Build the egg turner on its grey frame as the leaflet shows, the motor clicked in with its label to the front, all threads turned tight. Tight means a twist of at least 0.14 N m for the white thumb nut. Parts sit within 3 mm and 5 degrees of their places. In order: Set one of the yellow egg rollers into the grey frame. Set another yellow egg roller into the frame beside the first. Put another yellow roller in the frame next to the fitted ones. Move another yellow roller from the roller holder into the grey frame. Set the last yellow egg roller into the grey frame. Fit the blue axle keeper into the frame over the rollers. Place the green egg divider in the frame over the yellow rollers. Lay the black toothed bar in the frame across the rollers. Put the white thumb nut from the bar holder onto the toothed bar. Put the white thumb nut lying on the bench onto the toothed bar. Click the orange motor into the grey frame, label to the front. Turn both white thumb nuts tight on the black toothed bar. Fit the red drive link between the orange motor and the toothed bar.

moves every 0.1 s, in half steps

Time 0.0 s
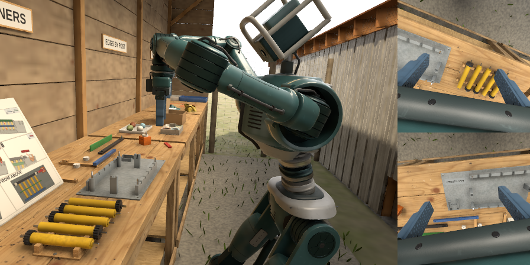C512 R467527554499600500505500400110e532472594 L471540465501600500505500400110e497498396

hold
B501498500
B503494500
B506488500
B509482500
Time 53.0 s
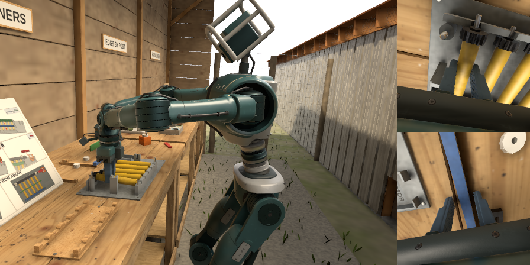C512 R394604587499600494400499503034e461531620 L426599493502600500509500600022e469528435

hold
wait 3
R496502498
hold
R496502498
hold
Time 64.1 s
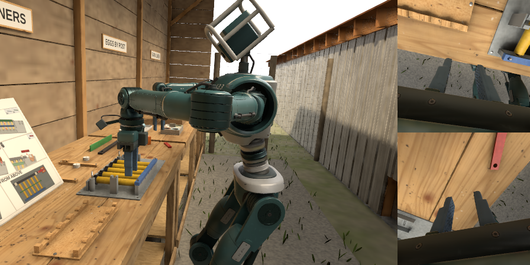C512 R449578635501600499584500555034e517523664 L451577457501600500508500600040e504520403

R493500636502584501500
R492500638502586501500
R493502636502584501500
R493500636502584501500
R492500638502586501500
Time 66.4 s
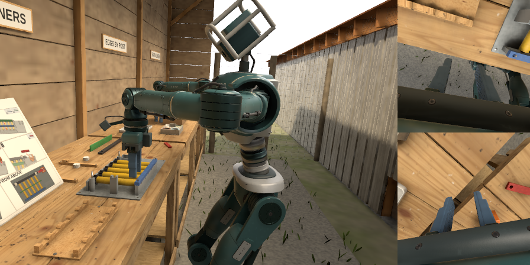C512 R439578693500600499576500435034e510522663 L456577454501600500504500600040e509519403

B493485550
B492482559
B491479567
B491478573
B490477577
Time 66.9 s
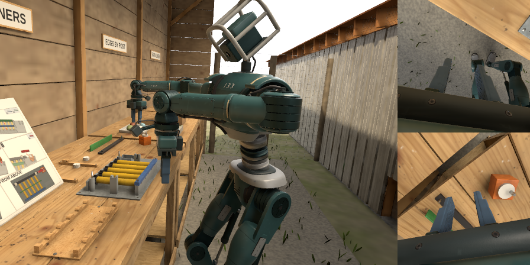C512 R407579674500600499589500455034e484522662 L480577446501600500480500598040e541519408

B490477578
B490477576
B491479572
B492480567
B493483558
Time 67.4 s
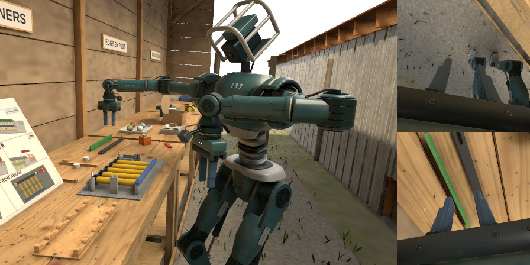C512 R378578644500600499598500480034e454522652 L509577443501600500455500589040e579519423

B493486548
B495490536
B497493523
B499497510
hold
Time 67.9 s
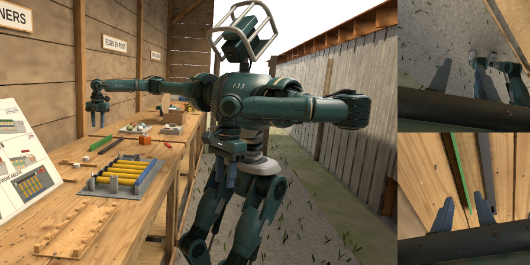C512 R369579631500600499599500490034e443522646 L519577444501600500446500584040e593519433

hold
hold
hold
R502522516500500500494
R504546532
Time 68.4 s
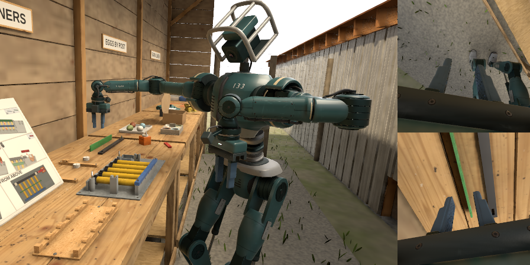C512 R370582633500600499599500490028e443522646 L519577444501600500446500584040e593519433

R503566545
R503572545
R504570532
R502562516
R500546506
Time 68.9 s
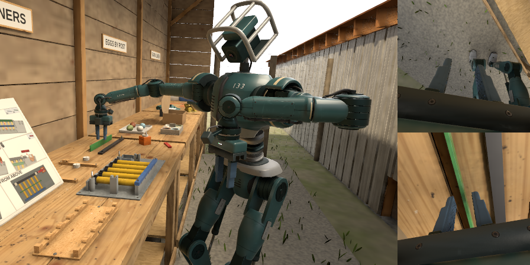C512 R370599641500600499599500490028e443525646 L519577444501600500446500584040e593519433

R499532502
R500516500
R500506500
hold
hold
R500498500500500500472
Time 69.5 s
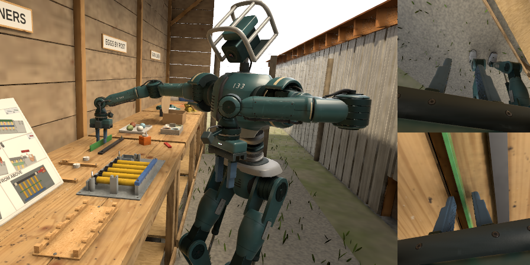C512 R370602642500600499599500490028e442526644 L519577444501600500446500584040e593519433

hold
hold
hold
hold
hold
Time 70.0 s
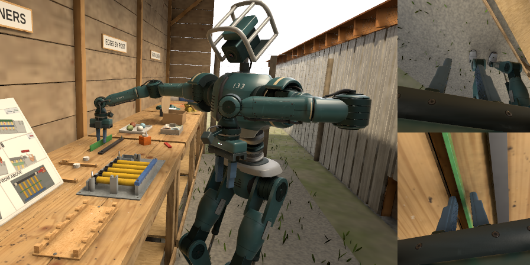C512 R370602642500600499599500490017e442526645 L519577444501600500446500584040e593519433

hold
hold
hold
hold
R500496500
R500472500
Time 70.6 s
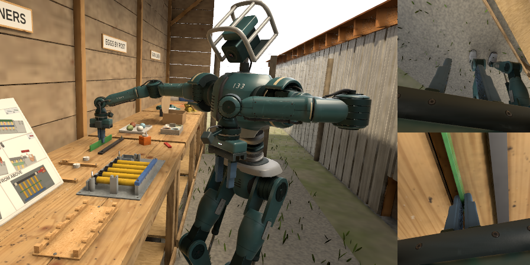C512 R370602642500600499599500490005e442526645 L519577444501600500446500584040e593519433

R499442497
R502406494500496500500
R507386483500488500500
R524414454500468500500
R539456423501444498500
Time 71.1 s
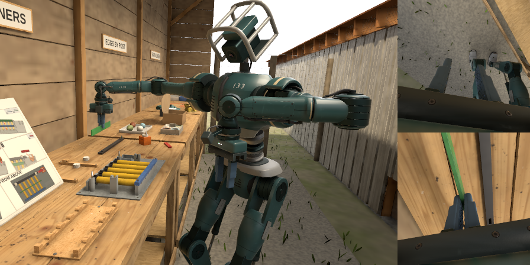C512 R372580637499600499600501501005e446523650 L519577444501600500446500584040e593519433

R549484405501432498500
R550496402500430500500
R550500402500430500500
R549502404501430498500
R550502402499430497500
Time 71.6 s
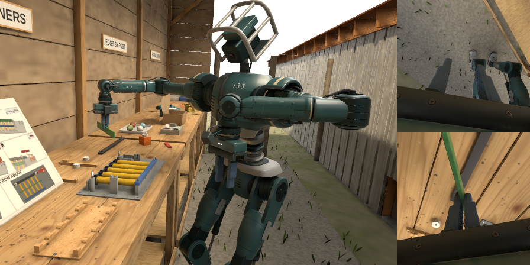C512 R385578612499600501580500560005e449523652 L519577444501600500446500584040e593519433

R550502402498428499500
R550500402500428500500
R550500402500430500500e475490472 Le499500502
R548500401500430500500e472488464
R548500403498430499500e471488460
